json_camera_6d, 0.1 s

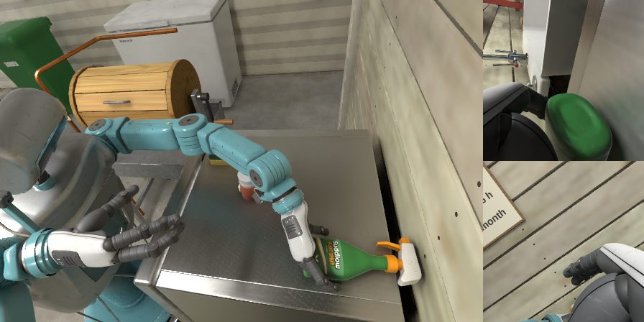R -138 69 410, 67 -49 56, 74 33 -59, 96, tips 15 -12 123, 21 106 124, 4 106 125. L 179 202 561, 75 51 41, 12 -73 67, 96, tips 16 13 123, 22 -104 125, 4 -107 125. Camera 599, -16 -68 -71
{"right": {"position": [-0.138, 0.069, 0.410], "rotation": [-0.105, -0.808, -0.580, 0.738, 0.328, -0.590], "gripper": 0.096, "thumb": [0.015, -0.012, 0.123], "index": [0.021, 0.106, 0.124], "middle": [0.004, 0.106, 0.125]}, "left": {"position": [0.179, 0.202, 0.561], "rotation": [-0.647, 0.456, 0.611, 0.124, -0.727, 0.675], "gripper": 0.096, "thumb": [0.016, 0.013, 0.123], "index": [0.022, -0.104, 0.125], "middle": [0.004, -0.107, 0.125]}}

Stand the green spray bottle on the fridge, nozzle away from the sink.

{"right": {"position": [-0.138, 0.069, 0.410], "rotation": [-0.105, -0.808, -0.580, 0.738, 0.328, -0.590], "gripper": 0.096, "thumb": [0.015, -0.012, 0.123], "index": [0.021, 0.106, 0.124], "middle": [0.004, 0.106, 0.125]}, "left": {"position": [0.181, 0.203, 0.563], "rotation": [-0.646, 0.458, 0.611, 0.122, -0.728, 0.675], "gripper": 0.096, "thumb": [0.016, 0.013, 0.123], "index": [0.022, -0.105, 0.124], "middle": [0.004, -0.107, 0.126]}}
